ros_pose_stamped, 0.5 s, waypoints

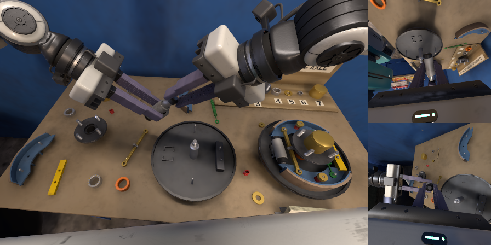R 394 -5 251, 33 65 -68, -9 -70 -71, 24. L 401 42 205, -9 -70 -71, 99 -12 0, 28. Base. Head -4 54. Camera 143 -5 506, 58 -4 -81, -7 -100 0
right_pose: {position: {x: 0.3941, y: -0.0053, z: 0.2508}, orientation: {x: -0.912, y: 0.103, z: -0.138, w: 0.373}}
right_gripper: {position: 0.0235}
left_pose: {position: {x: 0.4013, y: 0.0420, z: 0.2052}, orientation: {x: 0.692, y: 0.614, z: -0.286, w: 0.252}}
left_gripper: {position: 0.0283}
base: {forward: 0.0000, left: 0.0000, turn_left: 0.000}
head: {pan: -0.074, tilt: 0.947}

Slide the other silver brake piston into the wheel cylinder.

right_pose: {position: {x: 0.3967, y: 0.0178, z: 0.2274}, orientation: {x: -0.912, y: 0.103, z: -0.138, w: 0.372}}
right_gripper: {position: 0.0005}
left_pose: {position: {x: 0.4010, y: 0.0413, z: 0.2067}, orientation: {x: 0.691, y: 0.612, z: -0.287, w: 0.254}}
left_gripper: {position: 0.0005}
